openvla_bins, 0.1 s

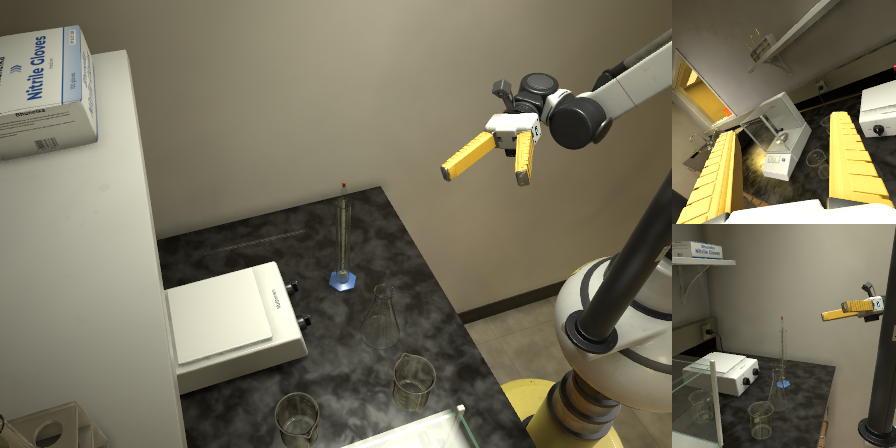R 246 -78 894, -56 65 -52, -74 -11 66, 111. Camera 1860, 0 -69 -73

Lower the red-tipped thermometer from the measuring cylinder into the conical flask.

128 128 128 128 128 128 248
